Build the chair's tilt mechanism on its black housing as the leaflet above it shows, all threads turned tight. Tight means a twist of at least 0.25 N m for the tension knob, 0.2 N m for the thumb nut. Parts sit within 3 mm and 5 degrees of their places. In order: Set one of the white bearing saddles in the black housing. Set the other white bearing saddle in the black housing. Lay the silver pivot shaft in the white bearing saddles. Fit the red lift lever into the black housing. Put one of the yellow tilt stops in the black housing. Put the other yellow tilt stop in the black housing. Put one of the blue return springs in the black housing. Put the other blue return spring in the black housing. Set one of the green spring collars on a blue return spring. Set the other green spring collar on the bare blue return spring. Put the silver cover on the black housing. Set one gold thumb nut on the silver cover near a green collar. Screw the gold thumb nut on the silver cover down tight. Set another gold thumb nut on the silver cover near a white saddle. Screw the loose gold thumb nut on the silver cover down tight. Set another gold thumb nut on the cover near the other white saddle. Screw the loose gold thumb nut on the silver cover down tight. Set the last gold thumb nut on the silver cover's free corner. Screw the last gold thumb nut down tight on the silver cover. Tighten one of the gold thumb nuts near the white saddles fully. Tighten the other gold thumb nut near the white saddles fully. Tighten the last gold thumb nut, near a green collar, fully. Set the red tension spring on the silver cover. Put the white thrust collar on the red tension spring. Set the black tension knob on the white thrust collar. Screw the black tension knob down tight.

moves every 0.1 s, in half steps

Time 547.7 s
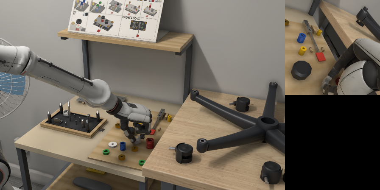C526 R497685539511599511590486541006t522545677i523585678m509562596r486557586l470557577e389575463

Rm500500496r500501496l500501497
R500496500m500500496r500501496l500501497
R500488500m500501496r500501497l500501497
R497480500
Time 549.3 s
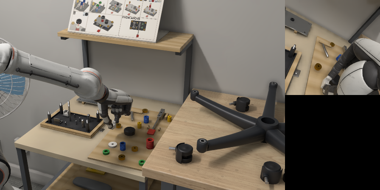C526 R471675551503599513553487584008t522545677i522585678m510564589r486560580l469559572e379575456

R427470535500432503500
R425472538500428503500
R426474536500428506500
R427474535499428507500
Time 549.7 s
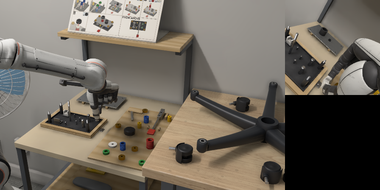C526 R455669558496599512504488599008t522545677i522585678m510564589r486560580l469559572e383575459

R424474535498426506500
R422476538499428504500
R420478539499428504500
R415480540498428506500
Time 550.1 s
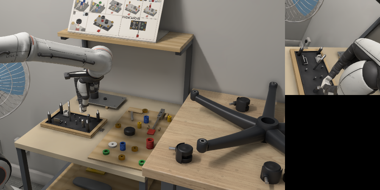C526 R438663566490599506452490587008t522545677i522585678m510564589r486560580l469559572e392576467

R409486543496428505500
R401498546497430503500
R401520546497438503500
R422552535497456503500
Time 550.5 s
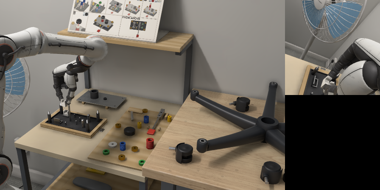C526 R417663576489599498416492553008t522545677i522585678m510564589r486560580l469559572e398578480

R452570522499474504500
R476562509
R496540499
R501518496
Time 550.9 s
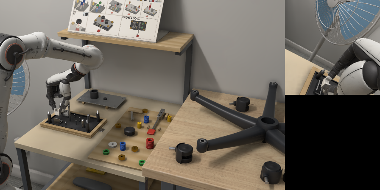C526 R410676579488599496410491543008t522545677i522585678m510564589r486560580l469559572e401581487

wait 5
R500498497
hold
hold
hold
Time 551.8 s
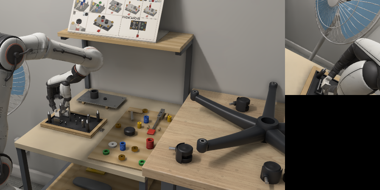C526 R410677578488599497410490543008t522545677i522585678m510564589r486560580l469559572e401581487

R501500498502498501500
R501502498503496503500
R501504498502496504500
R501506498502496504500
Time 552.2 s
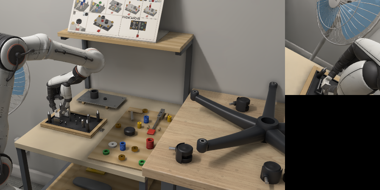C526 R411678578486599497409488541008t522545677i522585678m510564589r486560580l469559572e402582488

R503508497500498506500
R503508497499500507500
R504508498499500507500
R503510500499500507500
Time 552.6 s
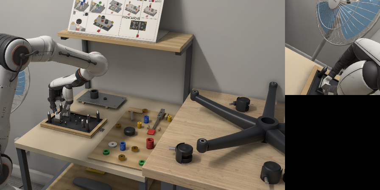C526 R411680578481598497410483540008t522545677i522585678m510564589r486560580l469559572e404583491

R500510497499500504500
R498508496
R498508496
R498508496
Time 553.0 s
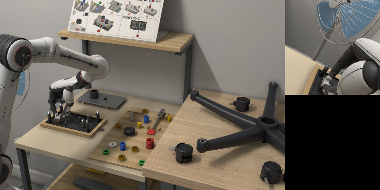C526 R411682578479598496410483540008t522545677i522585678m510564589r486560580l469559572e405584492

R498508496
R500504497
R503502497
R504500495t503519494i503483494r500501499
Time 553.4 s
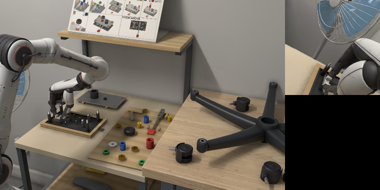C526 R411683578479598496410483540008t522545677i522585678m510564589r486560580l469559572e405584492

R501502498500500497500
R497504500498500493500
R496504499498500493500
R496504499500500494500
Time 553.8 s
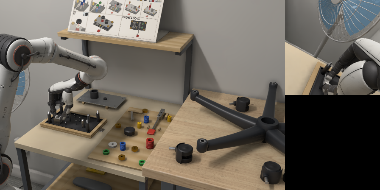C526 R411684578483598495410486540007t522546676i522585678m510564589r486561579l469559572e405584492

R498502499501500496500
hold
R500498497
hold
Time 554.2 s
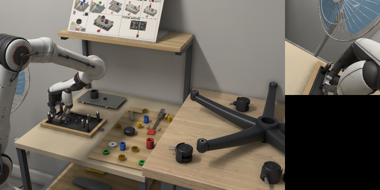C526 R411685578485599496409488540007t522546676i522585678m510564589r486561579l469559572e404583491

Rt502516496i502485496
Rt501507498i501494498
Rt500499500i500500499
Rt500499500i500501500
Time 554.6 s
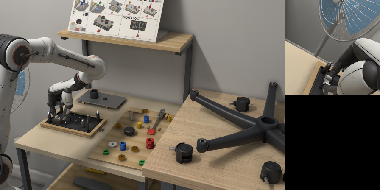C526 R411685578485599496409488540010t522544677i522587678m510564589r486561579l469559572e404583491

Rt500498500i500501500
Rt500498500i500502500
Rt500496500i499504500m500500501r500500501l500500501
Rt500493500i499508500m500501505r500496504l500499502
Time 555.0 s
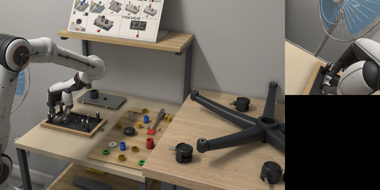C526 R411685578485599496409488540015t522541677i522591678m510564590r486560580l469559573e404583491

Rt499495500m500498509r500497509l501497507
Rm500495508r500499506l501498504
Rm499498508r500500504l501498507
Rm499500507r500500503l501499506
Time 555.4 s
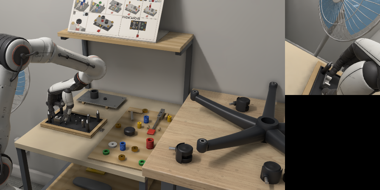C526 R411685578485599496409488540020t521537677i521596678m509561601r486558588l469556580e404583491

Rm499502505
Rm500501503r500500503
Rr500500503l500500501
Rr500500503
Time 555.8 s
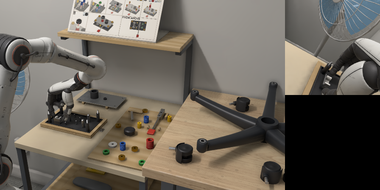C526 R411685578485599496409488540021t521537677i522596678m509562605r486557592l469556584e404583491

R500484497m500500501
R500468497t500499500i500501500
R498468499t500498500i500502500
R498482499
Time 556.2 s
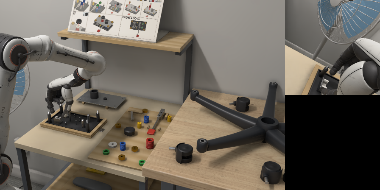C526 R411680578485599496409488540023t521535677i522598678m509562605r486557593l469556584e403582490

R501492498
hold
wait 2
Rt500499500i499502500
Rt500491502i499512502
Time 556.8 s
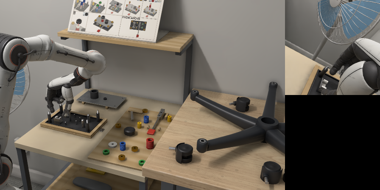C526 R411679578485599496409488540024t521535677i522599678m509562606r486557593l469556584e403582490

Rt500474503i499528502
Rt500460500i500540499
Rt501467498i501531497
Rt500476496i501520496
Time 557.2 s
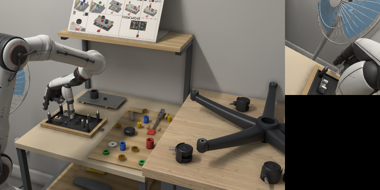C526 R411679578485599496409488540084t521496678i521640679m509562606r486557593l469556584e403582490

hold
Rt500494498
hold
hold
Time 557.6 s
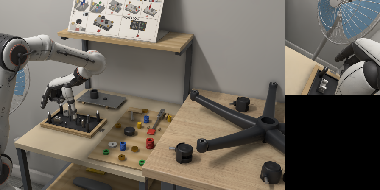C526 R411679578485599496409488540100t521484675i521648676m509562606r486557593l469556584e403582490

hold
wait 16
R501480498t500508502i500492502
R508460499500506500500t500513502i500486502
R537452503500526500500t500516501i500483501
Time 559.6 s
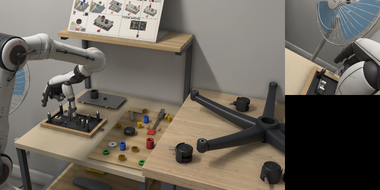C526 R412675578485599496410488542088t521492677i522640678m509562606r486557593l469556584e402582488

R566458507500548497500t500512500i500488500
R576470508500562497500t500510500i500489500
R574482506501568496500t500512500i500488500
R568492507501568496500t500512500i500488500
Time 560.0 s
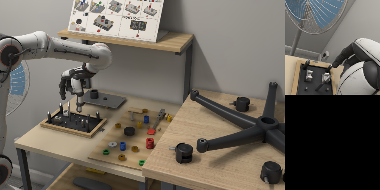C526 R427669581486599502435489576063t522508677i522622678m509562606r486557593l469556584e400579480

R561494506502566494500t500510500i500488495
R560496505501568493500t500508499i500488487
R557496505500568494500t500509493i502488480
R556496506500568494500t500510486i502491485
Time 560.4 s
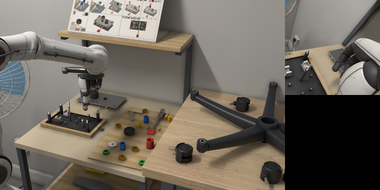C526 R440668583490599507480491598040t522521675i522604664m509562606r486557593l469556584e395576472

R553498506498566493500t500507486i501497492
R546498505498558493500i500498498
R540498506498552493500t502506491
R537498506497548495500
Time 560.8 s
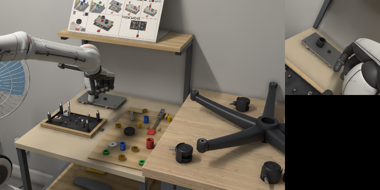C526 R451668584495600508524493597029t522530659i524599656m509562606r486557593l469556584e390576468

R534498506498544496500
R533498505500540494500t499499502i500499500
R531500504498538496500t499497501i500500501
R533502505497540497500t499499501i500499500
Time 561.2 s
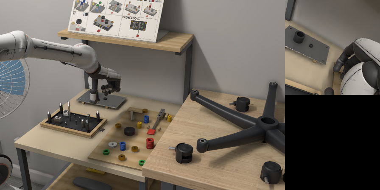C526 R459667586499600508553494585027t523532657i524598656m509562606r486557593l469556584e390576468

R534504506497540497500t501505498i501495499m500500497r500500498l501500498
R536504508495540496500t501503498i500501500m499500500r500500501l501500501
R542504507495544496500i500499499m500500499r500499500l501500500
R549510508497552497500i499503500m500500502r500500501l500500501
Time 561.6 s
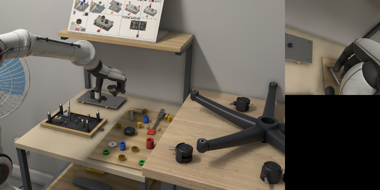C526 R467668587501600505576496564023t524535655i524597656m508562605r486557593l470556584e393576473

R557516510497558497500
R565528511495562496500m500500501
R567544511494562498500
R553566509496548499500
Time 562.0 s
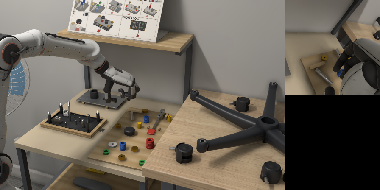C526 R481674589503600502597497525025t524534655i524599656m509562606r486557594l470556584e400581488

R534574506497530497500
R516562500498514496500
R503540500
R498518499
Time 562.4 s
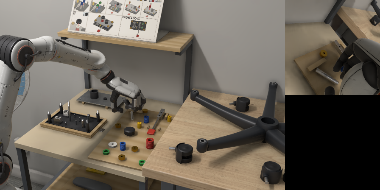C526 R486688590504600501599496510025t524534655i524599656m509562606r486557594l470556584e405586497

hold
R500500497500500500500
hold
R501500498t500502500i500498500
R504498501t500504500m500500499
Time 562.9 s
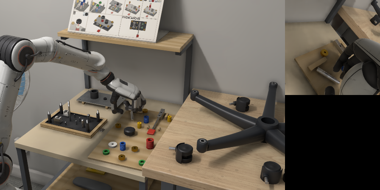C526 R486688590504600501599496511023t524535655i524598656m509562606r486557594l470556584e405586497

R511500502t500501500i500500501m500501500
R519506503t500501500i500499500
R519514503t501504499i501496499m500500497r500500497l500500498
R511520502500500500500t500499500i500499500m500499500r500500501l501500500
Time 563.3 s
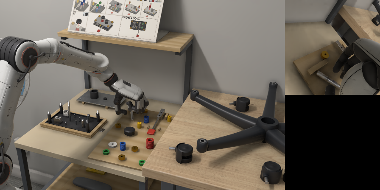C526 R489691591504600500599496511019t524539654i524595656m509562604r486557592l470556583e407587499

R503522500t500499500m500500501r500500501
R501518498m500500502l500500501
R500508497
R500502497
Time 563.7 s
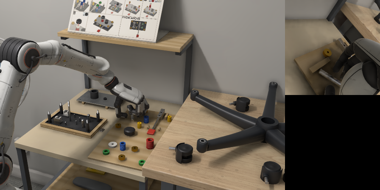C526 R490694591504600500599496510021t524537654i524597656m509562605r486557594l470556584e408588500

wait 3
R498500499
hold
R498502499
Rt501505500i501496500
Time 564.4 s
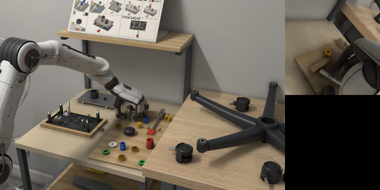C526 R489695591504600500599496510021t524537654i524597656m509562605r486557594l469556584e408588500

R501502498t501506500i501495500
hold
Ri500495500
Ri500495500
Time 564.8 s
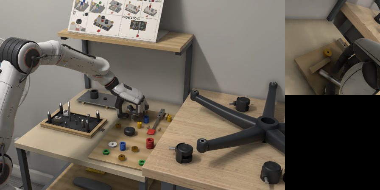C526 R490695592504600501599496510013t525542654i525592656m509562605r486557594l469556584e408589501

Ri500495500
Rt500502500i501495500
Rt500503500i501495500
Rt500503500i501495500
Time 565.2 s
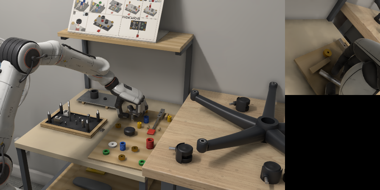C526 R490695592504600501599496510009t525544654i525587656m509562605r486557594l469556584e408589500

R497500497t499503500i500495500
Rt500503500i500495500
R497502497t500503500i500495500
Rt500503500i500495500
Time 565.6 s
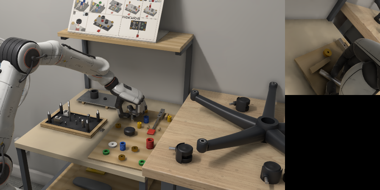C526 R490695592504600501599496510003t524548654i526583656m509562605r486557594l469556584e408589500

Rt500504500i501495500
Rt500504500i501495500
Rt500499500i501495500
R498502499t500500499i500498499
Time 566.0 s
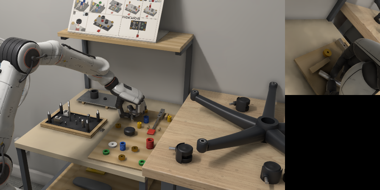C526 R490694592504600501599496510000t524550655i526579657m509562605r486557594l469556584e408589500

Rt500503498i500497498m500500496r500500497l501500497
Rt501507497i501496497m500499495r500500496l501501496
Rt501506498m500500495r500500496
R498498499t501506498i501495498m500500495r500500496l501501496
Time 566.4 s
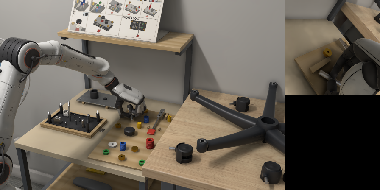C526 R490695592504600500599496510000t524551654i527579656m509561600r486557590l470556581e408589500

R498498499m500500496r500500496
Rm500500496r500501496l501501497
Rm500500496r500501496l500501497
Rm500500496r499501496l500501497
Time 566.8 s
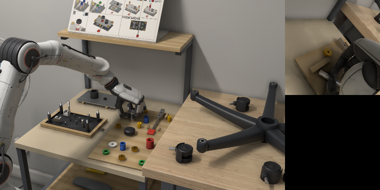C526 R490695592504600500599496510000t525552654i527579656m509562595r486558585l470558577e408589500

R498496499m500500496r499501496l500501497
R500490497
R500484497m500501497r500502498l500501498
R498484490
